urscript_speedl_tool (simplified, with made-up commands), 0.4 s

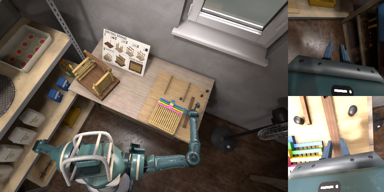R 373 1326 362, 14 93 35, 93 0 -36, 25. L -572 1635 158, -7 77 63, 72 -40 57, 22. Base. Camera 1850, 0 93 36, 100 0 0

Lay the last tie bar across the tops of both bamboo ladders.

right: speedl(in_tool([0.036, -0.020, -0.090, 0.01, 0.00, -0.04]), a=5)
right: rq_move(255)
left: speedl(in_tool([0.000, 0.000, 0.000, 0.00, 0.00, 0.00]), a=5)
left: rq_move(203)
set_base([0.000, 0.000, 0.000])
